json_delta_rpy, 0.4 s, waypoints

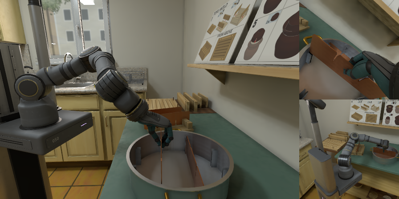R 595 -50 113, 2 18 -98, 97 25 6, 0, tips 13 36 103, 20 45 105, 5 45 105. Base. Camera 698 -460 345, -30 92 -23, 95 31 -2

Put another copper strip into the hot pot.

{"arm": {"position": {"x": 0.0, "y": -0.2, "z": -3.5}, "rotation": {"roll": -0.2, "pitch": 0.2, "yaw": -0.4}, "thumb": {"thumb_x": 4.3, "thumb_y": 30.9, "thumb_z": -19.6}, "index": {"index_x": -4.6, "index_y": -16.3, "index_z": -8.2}, "middle": {"middle_x": -1.2, "middle_y": -14.7, "middle_z": -9.3}}}
